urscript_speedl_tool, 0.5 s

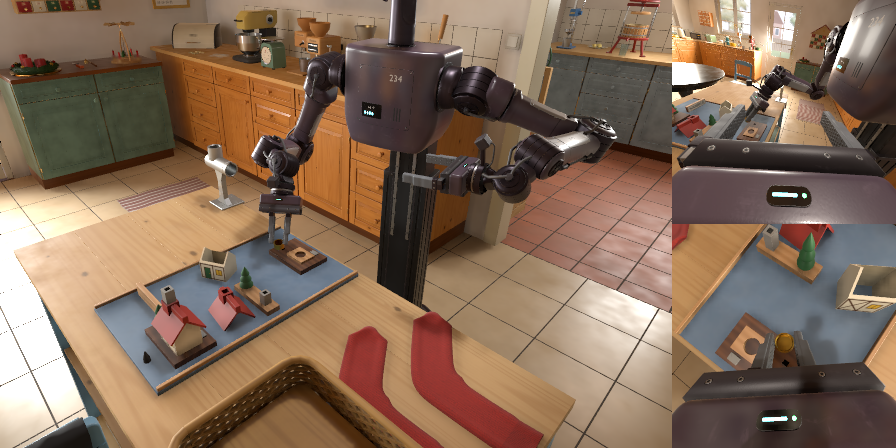R -151 637 1029, -6 83 -56, -99 0 11, 27. L 199 394 957, -81 7 58, 58 -6 81, 110. Base. Camera 712, 0 50 87, 100 -1 0

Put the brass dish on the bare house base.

speedl(in_tool([-0.009, -0.106, 0.022, -0.01, -0.21, -0.02]), a=5) # right
rq_move(210) # right
speedl(in_tool([0.000, 0.000, -0.002, 0.00, 0.00, 0.00]), a=5) # left
rq_move(0) # left
set_base([0.000, 0.000, 0.000])
